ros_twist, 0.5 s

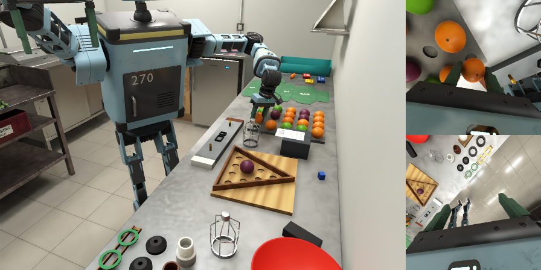R 529 -372 517, 9 0 -100, 0 -100 0, 110. L 290 440 64, -17 -11 -98, -18 -97 14, 50. Base. Camera 1134 -448 608, -73 49 -47, 56 83 0

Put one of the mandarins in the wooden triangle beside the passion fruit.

right_twist: {linear: {x: 0.000, y: 0.000, z: 0.000}, angular: {x: 0.00, y: 0.00, z: 0.00}}
right_gripper: {position: 0.110}
left_twist: {linear: {x: 0.076, y: -0.106, z: 0.166}, angular: {x: 0.08, y: 0.05, z: -0.03}}
left_gripper: {position: 0.043}
cmd_vel: {linear: {x: 0.000, y: 0.000}, angular: {z: 0.000}}
